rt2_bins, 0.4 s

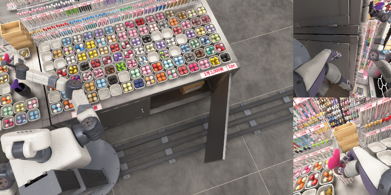R 800 72 719, 50 65 -57, 79 -61 0, 2, tips 15 35 124, 16 60 125, 6 44 73, -10 40 64, -21 39 58. L 134 5 568, 25 -89 38, -83 1 55, 96, tips 15 12 123, 21 -106 124, 4 -106 125, -13 -107 122, -28 -104 102. Base. Camera -254 -356 1992, 29 -16 -94, -50 -87 0

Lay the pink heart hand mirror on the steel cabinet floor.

0 128 128 129 128 128 128 254 128 128 128 128 128 128 128 128 125 128 128 125 128 128 126 128 128 128 128 128 128 0 128 128 128 128 128 128 128 128 128 128 128 128 128 128 128 128 128 128
